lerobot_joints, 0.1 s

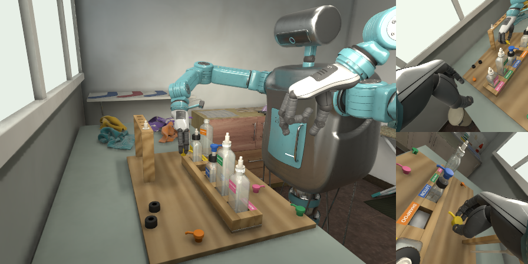R joints 108 35 -107 95 111 -42 -23, 515 -73 136, 0 0 -100, 29 96 1, 18, tips 15 29 124, 25 62 125, 7 62 125. L joints 88 91 -48 120 108 -79 20, 387 347 312, -6 -20 -98, -95 30 0, 25, tips 15 -19 124, 15 -74 125, 7 -44 74. Torso joints 298. Base. Camera 749 745 447, -32 -90 -28, -94 33 2
{"right_j1.pos": 107.8, "right_j2.pos": 35.4, "right_j3.pos": -107.5, "right_j4.pos": 94.8, "right_j5.pos": 111.3, "right_j6.pos": -42.4, "right_j7.pos": -22.8, "right_grip.pos": 19, "right_thumb_x.pos": 15.2, "right_thumb_y.pos": 28.9, "right_thumb_z.pos": 123.7, "right_index_x.pos": 24.6, "right_index_y.pos": 62.1, "right_index_z.pos": 125.0, "right_middle_x.pos": 6.6, "right_middle_y.pos": 61.7, "right_middle_z.pos": 125.2, "left_j1.pos": 88.3, "left_j2.pos": 91.3, "left_j3.pos": -48.3, "left_j4.pos": 120.3, "left_j5.pos": 107.6, "left_j6.pos": -78.7, "left_j7.pos": 19.8, "left_grip.pos": 26, "left_thumb_x.pos": 14.8, "left_thumb_y.pos": -18.7, "left_thumb_z.pos": 124.1, "left_index_x.pos": 14.9, "left_index_y.pos": -74.5, "left_index_z.pos": 125.2, "left_middle_x.pos": 6.6, "left_middle_y.pos": -43.7, "left_middle_z.pos": 74.2, "t1.pos": 298.1, "forward.pos": 0.0, "left.pos": 0.0, "turn_left.pos": 0.0}

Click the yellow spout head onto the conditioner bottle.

{"right_j1.pos": 108.2, "right_j2.pos": 40.7, "right_j3.pos": -102.4, "right_j4.pos": 97.5, "right_j5.pos": 117.4, "right_j6.pos": -50.9, "right_j7.pos": -34.6, "right_grip.pos": 3, "right_thumb_x.pos": 16.9, "right_thumb_y.pos": 45.8, "right_thumb_z.pos": 118.5, "right_index_x.pos": 22.8, "right_index_y.pos": 53.5, "right_index_z.pos": 122.3, "right_middle_x.pos": 6.1, "right_middle_y.pos": 53.0, "right_middle_z.pos": 121.8, "left_j1.pos": 88.3, "left_j2.pos": 91.2, "left_j3.pos": -48.3, "left_j4.pos": 120.3, "left_j5.pos": 107.5, "left_j6.pos": -78.8, "left_j7.pos": 19.9, "left_grip.pos": 26, "left_thumb_x.pos": 14.6, "left_thumb_y.pos": -18.5, "left_thumb_z.pos": 124.1, "left_index_x.pos": 14.8, "left_index_y.pos": -74.3, "left_index_z.pos": 124.9, "left_middle_x.pos": 6.6, "left_middle_y.pos": -43.9, "left_middle_z.pos": 73.6, "t1.pos": 298.1, "forward.pos": 0.0, "left.pos": 0.0, "turn_left.pos": 0.0}
